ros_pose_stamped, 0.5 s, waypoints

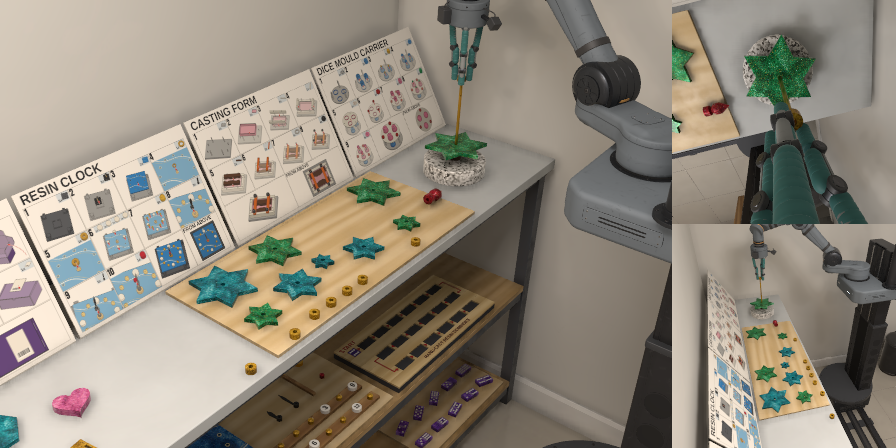R 615 -196 272, 1 -2 -100, 50 -87 2, 25. Base. Camera -422 1563 1075, 54 -66 -52, -77 -63 1
pose: {position: {x: 0.6148, y: -0.1963, z: 0.2718}, orientation: {x: 0.966, y: 0.258, z: 0.001, w: 0.008}}
gripper: {position: 0.0252}
base: {forward: 0.0000, left: 0.0000, turn_left: 0.000}

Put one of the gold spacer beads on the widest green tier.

pose: {position: {x: 0.6122, y: -0.1931, z: 0.1603}, orientation: {x: 0.956, y: 0.251, z: 0.039, w: 0.145}}
gripper: {position: 0.0236}
